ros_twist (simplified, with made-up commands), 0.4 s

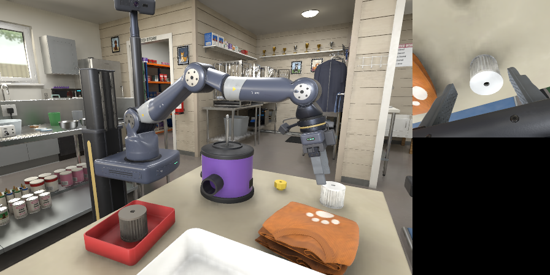R 766 -157 78, 27 -6 -96, 21 98 0, 78. Base. Camera 690 -787 299, -37 91 -21, 93 37 -1

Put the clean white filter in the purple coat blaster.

twist: {linear: {x: 0.049, y: -0.005, z: -0.065}, angular: {x: 0.00, y: 0.00, z: 0.00}}
gripper: {position: 0.074}
cmd_vel: {linear: {x: 0.000, y: 0.000}, angular: {z: 0.000}}
